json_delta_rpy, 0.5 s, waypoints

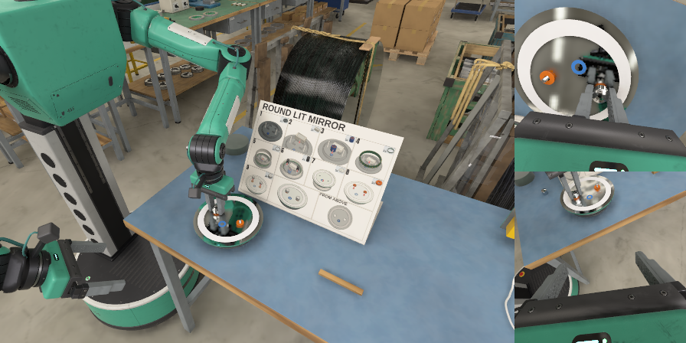R 491 -347 132, 33 68 -65, 90 -43 1, 110. L 564 -46 53, 0 1 -100, -100 3 0, 23. Base. Camera 949 -536 686, -35 69 -63, 90 44 -2

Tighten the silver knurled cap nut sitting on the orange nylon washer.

{"right": {"position": {"x": 0.2, "y": -0.1, "z": -0.3}}, "left": {"position": {"x": 0.9, "y": 1.0, "z": 0.1}, "rotation": {"roll": -0.7, "pitch": 0.3, "yaw": -61.3}, "grip": 0.16}}
